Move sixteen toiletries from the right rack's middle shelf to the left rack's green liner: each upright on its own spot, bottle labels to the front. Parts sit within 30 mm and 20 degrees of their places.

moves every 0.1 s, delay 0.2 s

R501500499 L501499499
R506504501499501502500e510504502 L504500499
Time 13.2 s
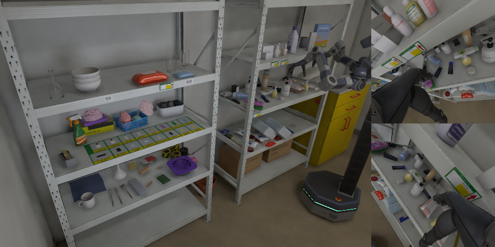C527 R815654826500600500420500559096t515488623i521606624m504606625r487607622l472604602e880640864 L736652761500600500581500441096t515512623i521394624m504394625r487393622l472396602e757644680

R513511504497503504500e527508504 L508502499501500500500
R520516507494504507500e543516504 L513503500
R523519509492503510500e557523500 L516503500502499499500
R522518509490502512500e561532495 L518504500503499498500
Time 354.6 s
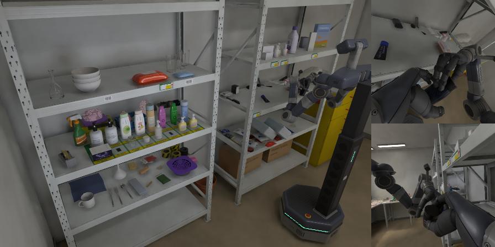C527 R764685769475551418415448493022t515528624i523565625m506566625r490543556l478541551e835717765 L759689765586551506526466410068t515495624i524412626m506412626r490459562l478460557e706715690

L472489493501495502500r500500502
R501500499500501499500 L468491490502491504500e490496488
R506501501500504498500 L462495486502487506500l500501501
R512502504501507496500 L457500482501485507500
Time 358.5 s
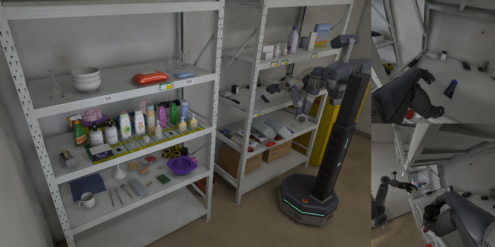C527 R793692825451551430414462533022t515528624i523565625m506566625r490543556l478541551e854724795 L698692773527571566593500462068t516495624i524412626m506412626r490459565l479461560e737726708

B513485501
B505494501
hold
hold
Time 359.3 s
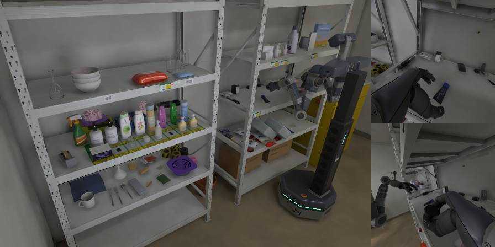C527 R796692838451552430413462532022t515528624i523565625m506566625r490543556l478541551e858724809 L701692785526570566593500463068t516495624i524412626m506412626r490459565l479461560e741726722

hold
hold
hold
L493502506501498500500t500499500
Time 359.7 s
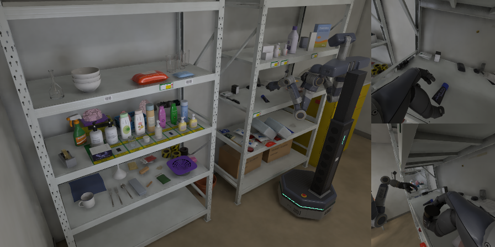C527 R797692839451551429413462532022t515528624i523565625m506566625r490543556l478541551e858724810 L701692787526571566593500463068t516495624i524412626m506412626r490459565l479461560e741726722

L486505515501495500500t500495500i500501500m500502500r500500499l500499499
L480508522501491500500t499498500i500502500r500500501l501500500
L477509526502488500500t500496500r500501500l500500499
L477509525502485499500t500501500r500500501l500500501
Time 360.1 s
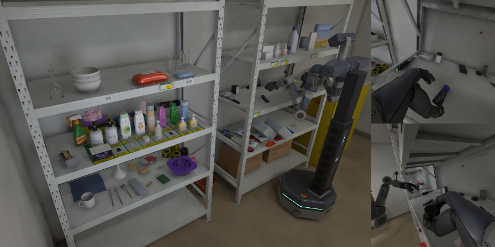C527 R797692839451551430413462532022t515528624i523565625m506566625r490543556l478541551e858724810 L698693790524570567594500466066t516494624i524412626m506412626r490459565l478461560e741726723

L478508523502483499500t500501500
L480507522502482499500
L480506522502482499500l501500500
L479505523502482500500
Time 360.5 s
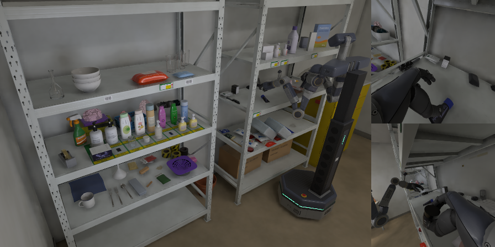C527 R796692839451551430413462532022t515528624i523565625m506566625r490543556l478541551e858724810 L687697801510568572599499487063t515492624i524414626m506414626r490460566l478461560e740726726

L478505526503483501500e482494511
L476505529503483502500
L474504530504483502500
L473503531505483503500
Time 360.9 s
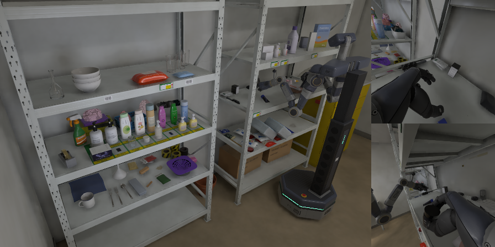C527 R797692839451551430413462532022t515528624i523565625m506566625r490543556l478541551e858724810 L677700813491566575599498513064t515493624i524414626m506414626r490459566l479461560e734724731

L472504532505483504500
L471505533505484504500e480484527
L470505532506484503500e480481529
L471505531506484503500e483480533
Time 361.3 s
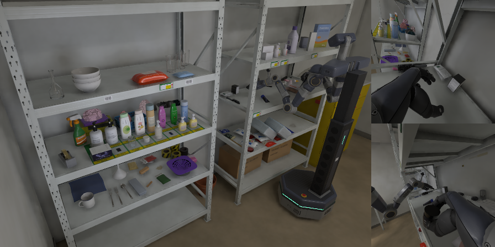C527 R796692839451551430413462532022t515528624i523565625m506566625r490543556l478541551e858724810 L665702825472561574594501535064t515493624i524414626m506414626r490459566l479461560e726719741

L473505529505484503500e486478535
L478504523504486502500
L483504516503489501500
L486505513502494500500
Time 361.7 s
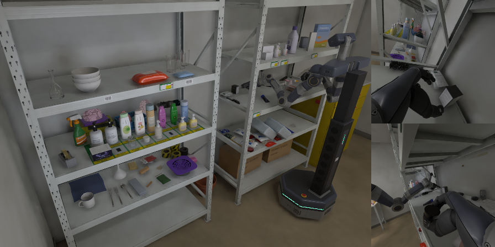C527 R796692839451551430413462532022t515528624i523565625m506566625r490543556l478541551e858724809 L650704842449552568581501559064t515493624i524414626m506414626r490459566l479461560e718711755

L488505513
L492503507
L498501501
hold
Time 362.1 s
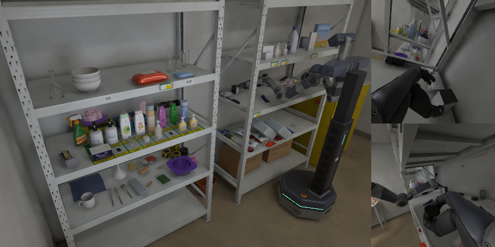C527 R797692839451551430413462532022t515528624i523565625m506566625r490543556l478541551e858724809 L643706850442550564574500567064t515493624i524414626m506414626r490459566l479461560e716704764

hold
L496504506500499500500
L490509514
L487512517
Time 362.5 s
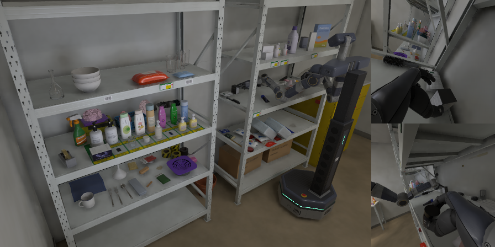C527 R797692839451551430413462532022t515528624i523565625m506566625r490543556l478541551e858724809 L642707851442550564574500567064t515493624i524414626m506414626r490459566l479461560e716703764

L486512516
L488510513
L491507509
L493505506
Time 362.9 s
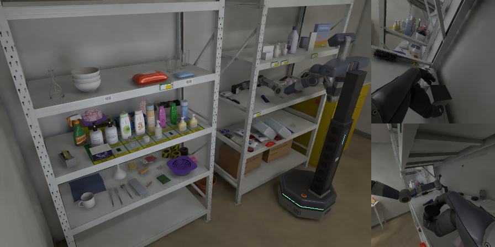C527 R796692839451551430413462532022t515528624i523565625m506566625r490543556l478541551e858724809 L636712859441550564574500568064t515493624i524414626m506414626r490459566l479461560e715697772

L495504504
L498502501
hold
L501499499
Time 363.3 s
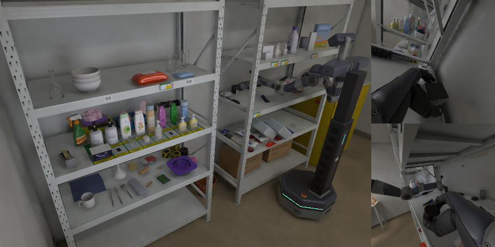C527 R797692839451551430413462532022t515528624i523565625m506566625r490543556l478541551e858724809 L633715862442550564574500568064t515493624i524414626m506414626r490459566l479461560e716692777

Lt500491500i500508500m500509500
Lt500498500i500500499m500501500
Lt500493500i500502500m500503499r500500499l500500499
Li500505500m500505500r500501500
Li500505500m500505500
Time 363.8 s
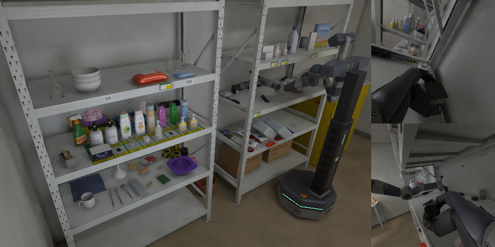C527 R797692839451551430413462532022t515528624i523565625m506566625r490543556l478541551e858724809 L633715862442550564574500567054t515488624i524418625m506419626r490459566l479461560e716691777

Lt500496500i500505500m500505500
Lt500499500i500501500m500501500
Lt500495499i500503500m500503499r500499499
Lt500491499i500505500m500506499r500500497l500500498
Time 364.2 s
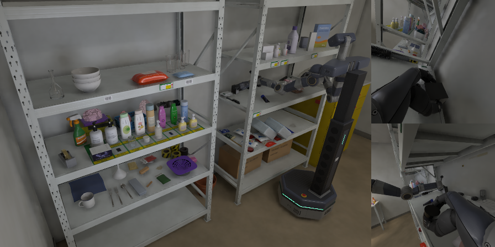C527 R797692839451551430413462532022t515528624i523565625m506566625r490543556l478541551e858724809 L633715862442550564574500568046t515484624i524422625m506422625r490460566l479461559e716691777

Lt500489498i500506499m500507498
Lt501489498i500506499m500507498r500500497l501500497
Li499506499m500507498r500500497
Lm500506499r500500497l501499498
Lt500493500i500504500r500500497l500500498
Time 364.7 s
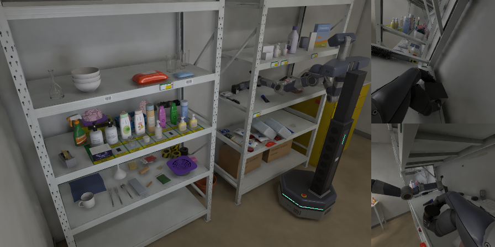C527 R796692839451551430413462532022t515528624i523565625m506566625r490543556l478541551e858724809 L633715862442550564574500567038t515479624i524426625m506425625r490460563l479461557e716691777

Lt500495500i500503500m500504500r500500497l500500498
Lt500497500m500503500r500499498l500500498
Ll500499499
L501498498t500497500i500502500r499498500l500499500
Lt500498500r499499502l500500502
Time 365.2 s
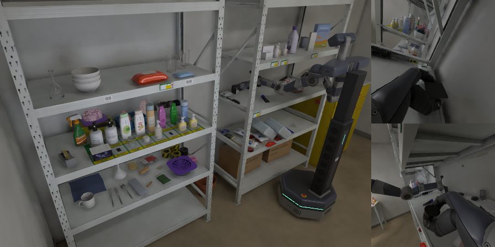C527 R797692839451551430413462532022t515528624i523565625m506566625r490543556l478541551e858724809 L633715862442550564574500567038t515479624i524426625m506427625r491460559l479460553e716691777

Rt503523492i499489497 Lm500502500
Lr500500503l500501502
Ll500500502
Lr500500502
Lt500498500
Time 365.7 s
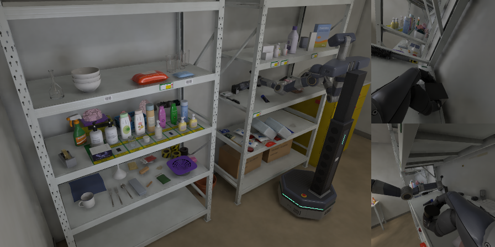C527 R796692839451551430413462532022t516528624i524566625m506566625r490543556l478541551e858724809 L633715862442550564574500567039t515481624i524427626m506427626r490459561l478460555e716691777

L501498498500499500500t500496499m500503499
hold
L501499499r500500499
L501499499l501500499
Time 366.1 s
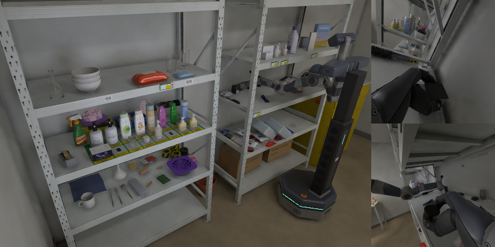C527 R796692839451551430413462532022t516528624i524566625m506566625r490543556l478541551e858724809 L633715862441550563573500568039t515481624i524427626m506427626r490459563l478460557e716691777

Li500502500
hold
Lt501495500
hold
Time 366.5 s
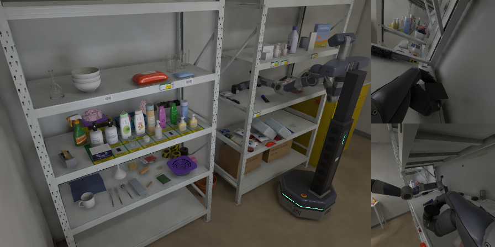C527 R796692839451551430413462532022t516528624i524566625m506566625r490543556l478541551e858724809 L633715862441550563573500568038t515481624i524427626m506427625r490459562l479460556e716691778

hold
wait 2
Li500503499
hold
L501497498
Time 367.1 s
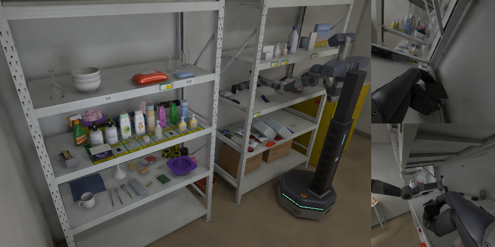C527 R796692839451551430413462532022t516528624i524566625m506566625r490543556l478541551e858724809 L633715862441550563573500568038t515480625i524427626m506427625r490459562l479460556e716691778

L501492498
Rt501523492m499489496 L501486497
L502480494500501500500
L503478488499503500500
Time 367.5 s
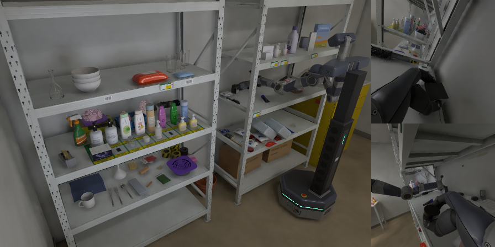C527 R796692839451551430413462532022t516528624i524566625m506566625r490543556l478541551e858724809 L633714862441550563573500568038t515481625i524427625m506428625r490459562l479460556e716691777

L505479477500506500500
L507481468500507500500e493525464
L509483459501507501500
L511485455501508501500
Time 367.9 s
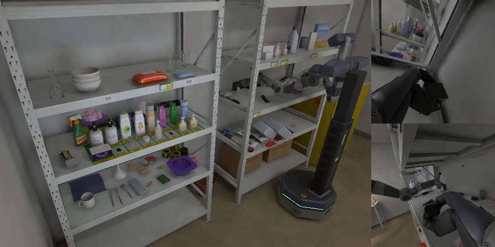C527 R797692839451551429413462532022t516528624i524566625m506567625r490543556l478541551e858724809 L634705857444551566577500564038t515481625i524427625m506428625r490459562l479460556e714696770

L512488453501508501500
L513489453502509501500
L513490452502509501500e516523460
L513491451501509501500e518520462
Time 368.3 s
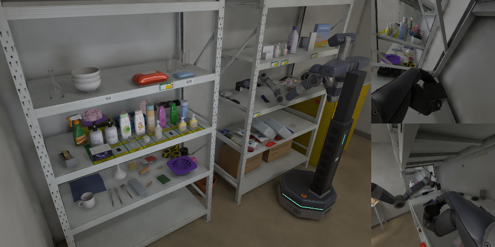C527 R796692839451551430413462532022t516528624i524566625m506567625r490543556l478541551e858724809 L638699838452550572583500555038t515481625i524427625m506428625r490459562l479460556e715709752

L515493452500510501500e522518465
L517494453499511501500e525516469
L520494455498511501500e525513474
L523494456496511500500
